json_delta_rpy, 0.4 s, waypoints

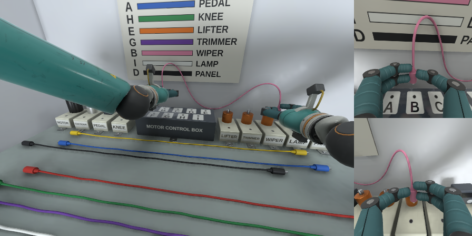R 568 -366 902, 96 -25 -14, -25 -97 -1, 6, tips 0 -13 129, 12 8 131, -12 12 131. L 715 -25 932, 94 -30 -14, -31 -95 -1, 6, tips 0 13 129, 12 -9 130, -12 -11 130. Base. Head -7 25. Camera 200 -11 1063, 90 -11 -42, -12 -99 0

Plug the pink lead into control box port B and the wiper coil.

{"right": {"position": {"x": 0.6, "y": 0.8, "z": -8.2}, "grip": 0.00, "thumb": {"thumb_x": 0.0, "thumb_y": 12.0, "thumb_z": -7.0}, "index": {"index_x": 0.0, "index_y": -11.0, "index_z": -6.0}, "middle": {"middle_x": 0.0, "middle_y": -11.0, "middle_z": -6.0}}, "left": {"position": {"x": 0.7, "y": -0.7, "z": -10.9}, "rotation": {"roll": -0.1, "pitch": 0.1, "yaw": 0.1}, "grip": 0.00, "thumb": {"thumb_x": 0.0, "thumb_y": -15.4, "thumb_z": -10.9}, "index": {"index_x": 0.0, "index_y": 12.6, "index_z": -7.6}, "middle": {"middle_x": 0.0, "middle_y": 14.9, "middle_z": -8.6}}, "base": {"forward": -0.3, "left": -0.1, "turn_left": 0.0}, "head": {"pan": 0.1, "tilt": 0.0}}
